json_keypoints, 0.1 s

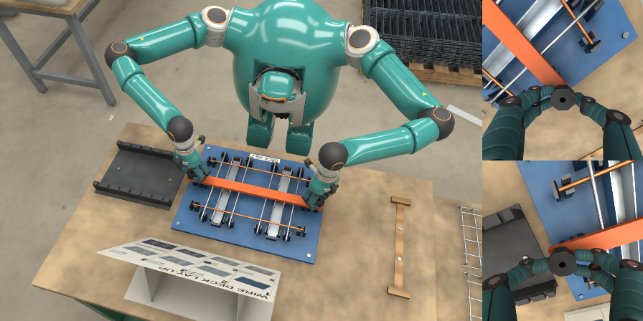R 446 -212 61, 1 -1 -100, 29 96 0, 28, tips 0 -24 129, 12 22 130, -12 20 130. L 444 203 75, -1 -1 -100, -72 69 0, 27, tips 0 23 145, 12 -20 146, -12 -21 146. Base. Camera 1001 147 1045, -54 -18 -82, -26 96 -4
{"right": {"points": [445.1, -211.0, 181.5, 439.0, -234.6, 61.6, 452.8, -188.9, 61.4], "thumb": [0.0, -24.0, 129.2], "index": [11.5, 21.8, 130.3], "middle": [-11.5, 19.9, 130.2]}, "left": {"points": [444.9, 204.0, 195.4, 427.4, 218.8, 75.3, 461.1, 186.7, 75.5], "thumb": [0.0, 23.3, 144.7], "index": [11.5, -19.9, 145.7], "middle": [-11.5, -20.7, 146.2]}, "base": [0.0, 0.0, 0.000]}

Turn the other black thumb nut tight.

{"right": {"points": [445.1, -211.1, 181.5, 441.1, -227.5, 61.5, 450.6, -196.1, 61.4], "thumb": [0.0, -9.0, 121.2], "index": [11.5, 6.8, 123.3], "middle": [-11.5, 7.2, 123.5]}, "left": {"points": [444.4, 202.8, 196.6, 431.9, 212.7, 76.6, 454.8, 190.5, 76.7], "thumb": [0.0, -4.4, 131.9], "index": [11.5, 1.5, 136.9], "middle": [-11.5, 2.3, 137.2]}, "base": [-0.1, 0.0, 0.000]}
